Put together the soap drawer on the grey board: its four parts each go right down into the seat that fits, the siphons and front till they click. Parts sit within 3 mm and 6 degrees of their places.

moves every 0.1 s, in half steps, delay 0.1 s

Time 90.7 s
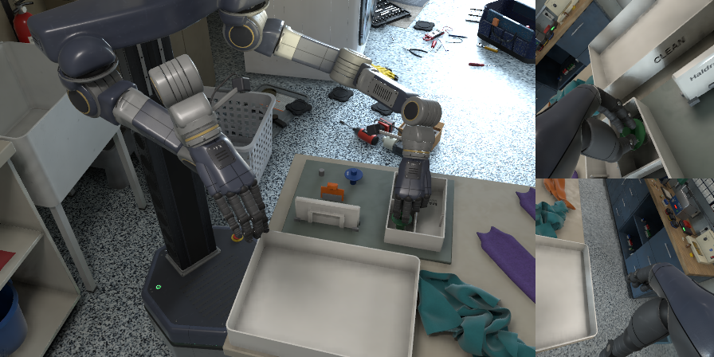C544 R480662399500600500563500422096t515488623i521606624m504606625r487607622l472604602e457676456 L566729456502600495526504596008t515465624i524445625m505440625r490458556l478459551e544690552

L495464506t500504500i500495500m500496500
L483466526t500507500i500489500m500493500r500502503l500501504
L469474549t500506500m501496500r500502506l500501503
L458482570502500500500i499494500m501497500r500501505l501503504e495512564
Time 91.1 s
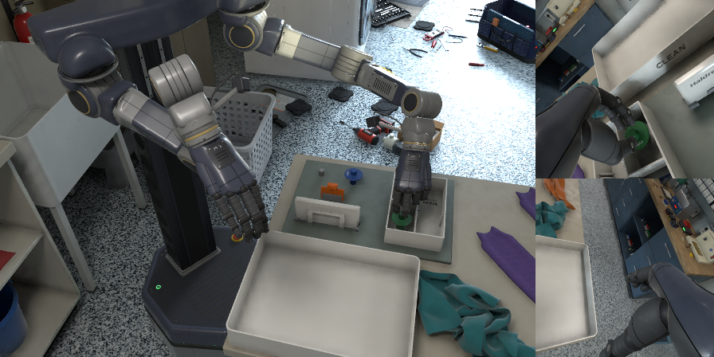C544 R480662399500600500563500422096t515488623i521606624m504606625r487607622l472604602e457676456 L564723459502600495526504596021t515471624i524436625m505434625r490459558l478459553e544689558

L453484581504500502500t500502500r500500503l501502503e492510574
L451488585r500500502l501501503e484514573
L451492585504500502500r500500502e476520572
L451496585r500500502l500500502e472520569
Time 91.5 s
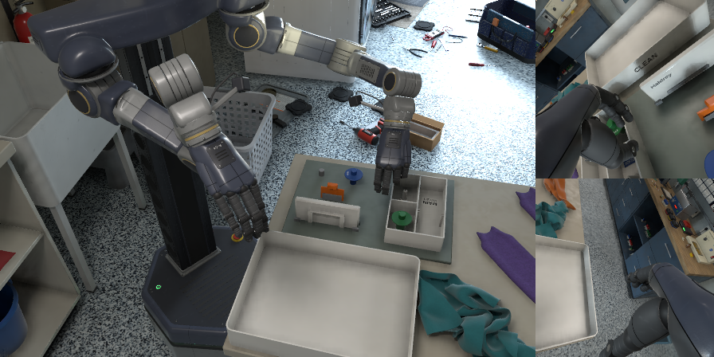C544 R480662399500600500563500422096t515488623i521606624m504606625r487607622l472604602e457676456 L554720477502600496526503596026t515473624i524433625m506432625r490460563l479461557e540693575

L451502583504502502500r500500502e467522567
L456506572504502502500r500500502
L466510557l500500501
L478516536504500502500
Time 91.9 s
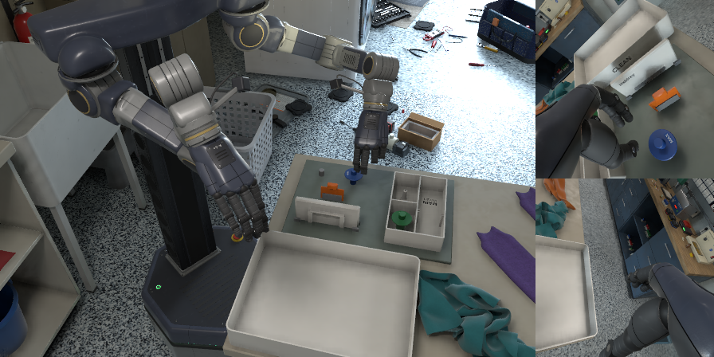C544 R480662399500600500563500422096t515488623i521606624m504606625r487607622l472604602e457676456 L545721494501600498527501596026t515474624i523433625m506432625r490460565l479461559e533698589

L488516519
L493508507
L496502502
hold
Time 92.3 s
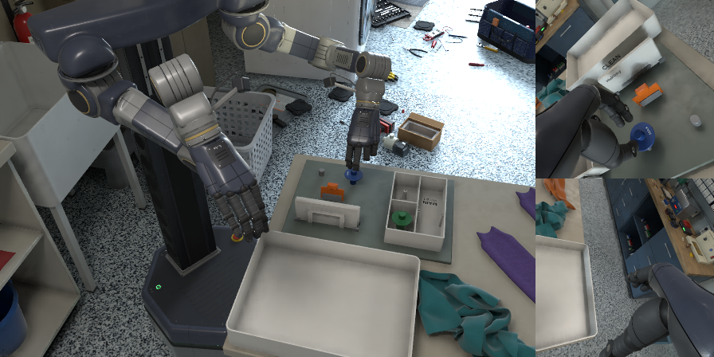C544 R480662399500600500563500422096t515488623i521606624m504606625r487607622l472604602e457676456 L543724497500600500527500596026t515474624i523433625m506432625r490460566l478461559e531700590

hold
L498514500t500497500i500502500m500503500
L496528500t500496500i500503500m500504500
L496532502i500503500m500504500
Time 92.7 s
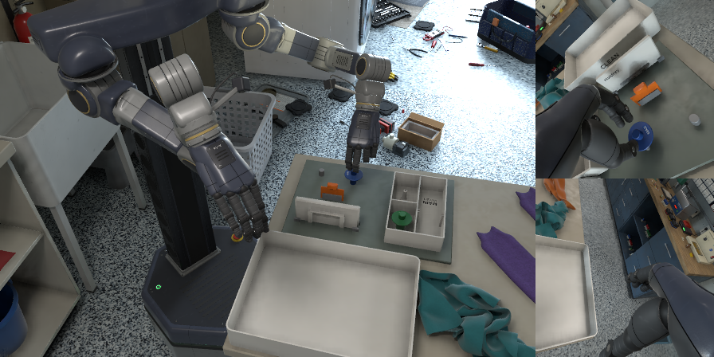C544 R480662399500600500563500422096t515488623i521606624m504606625r487607622l472604602e457676456 L543727497500600500526500596022t515471624i523434625m506435625r490460566l478461559e529701590

L498526502t500497500i500503500m500504500
L498518502t500497500i500503500m500504500
L498508500t500497500i500503500m500504500
Lt500497500i500503500m500504500
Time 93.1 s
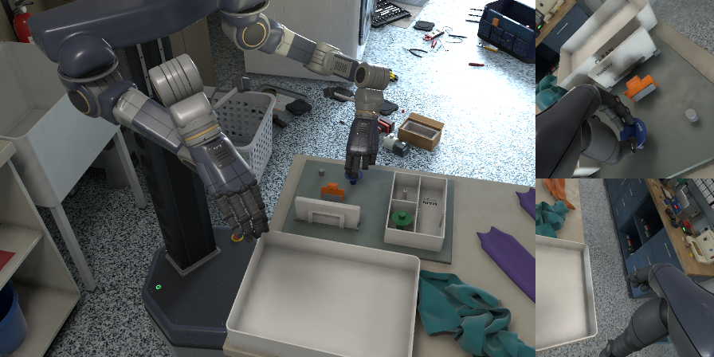C544 R480662399500600500563500422096t515488623i521606624m504606625r487607622l472604602e457676456 L543732498500600500526500596014t515468624i523438625m506440625r490460566l478461559e527704591

L496500500t500497500i500503500m500504500
Lt500497500i500504500m500504500e506492501
Lt500499500m500505500
Li500499500m501500500
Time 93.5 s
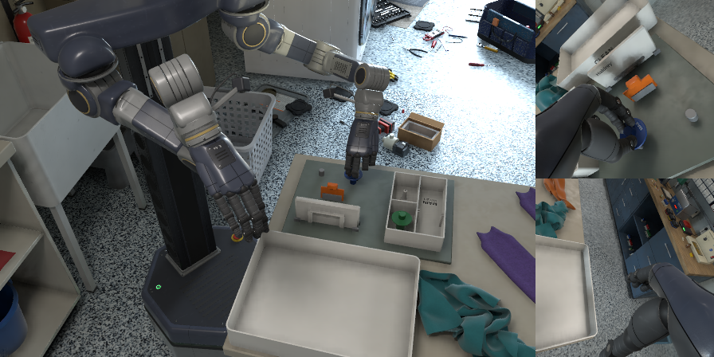C544 R480662399500600500563500422096t515488623i521606624m504606625r487607622l472604602e457676456 L543732497500600500527500596009t515466624i524441625m506444625r490460566l478461559e528703591

Lt501494498i500501499m500501499r500500499l501499499
Lt501488496i499503499m499503498r500500497l501499498
Lt501490497m499504498l501500497
Li499505499r500500497l501500497
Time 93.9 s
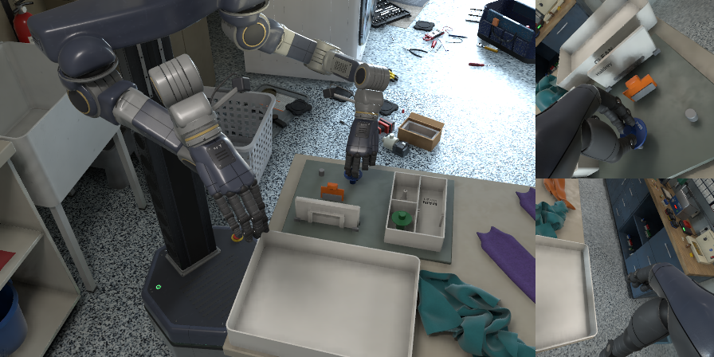C544 R480662399500600500563500422096t515488623i521606624m504606625r487607622l472604602e457676456 L543732497500600500527500596007t516464623i523440625m506444625r490460563l479461557e528703591

Lt500493498m500504498r500500497
L498496500r500500497l500500498
L498490500i499505498r500500497l500500498
L498482502
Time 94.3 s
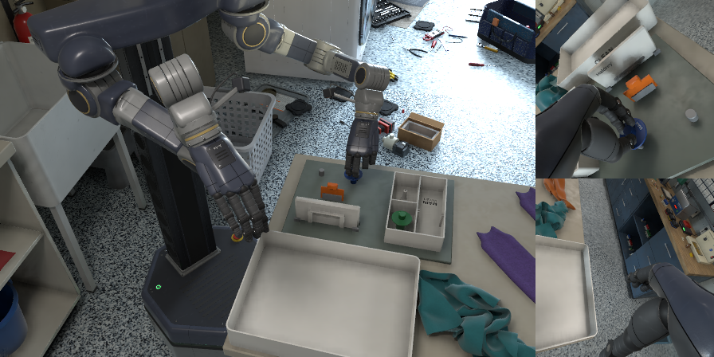C544 R480662399500600500563500422096t515488623i521606624m504606625r487607622l472604602e457676456 L543731497500600500526500596007t515464624i524441625m506444625r490460560l479461555e528703591

L496468502r500499497l500499498
L500454498
L517446490
L537444478r499499499l500499499
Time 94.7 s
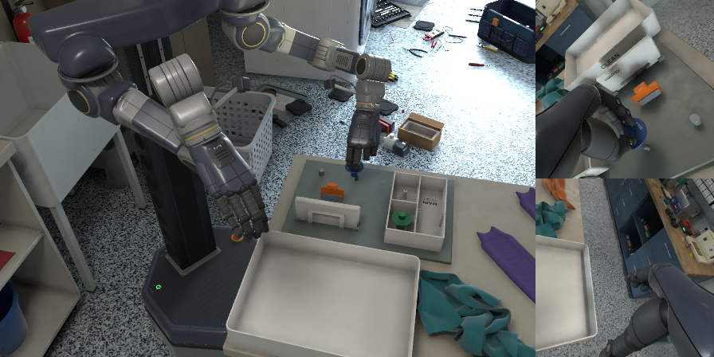C544 R480662399500600500563500422096t515488623i521606624m504606625r487607622l472604602e457676456 L545722497500600500527500596007t515464624i523441625m506444625r490459557l479460553e532698589

L558450464
L576458452e550448443
L586472447t500492498r500499499l500499499e545450436
L586486449t500490497i499506498m500504498e535460433
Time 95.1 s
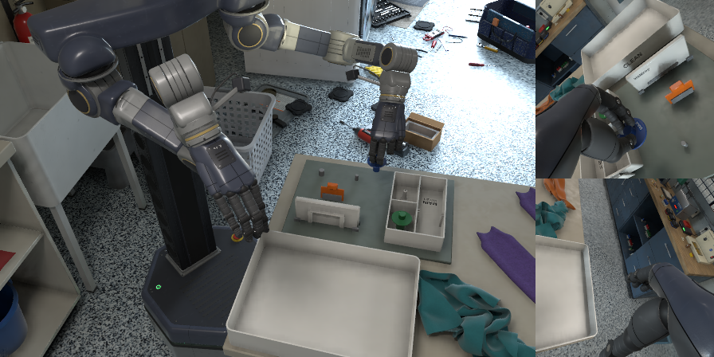C544 R480662399500600500563500422096t515488623i521606624m504606625r487607622l472604602e457676456 L561713487499600500527500596007t515464624i523441625m506444625r490458557l478459552e542688578

L569508459t501489496m500505498r500499499e522478442
L549526471t501488496i499507498
L528532485m500506498
L509526495
